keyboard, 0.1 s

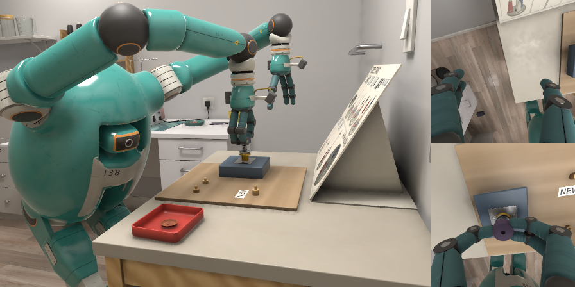R 66 183 873, 1 100 1, -40 1 -92, 22, tips 0 -21 129, 12 17 130, -12 17 130. L 203 105 1122, 0 100 0, -57 0 -82, 126, tips 0 75 145, 12 -74 147, -12 -74 147. Camera 266, -1 20 98, 100 4 0

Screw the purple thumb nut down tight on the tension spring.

R> d1 w1 q1 x14 thumb 0 -2 1 index 0 3 1 middle 0 3 1
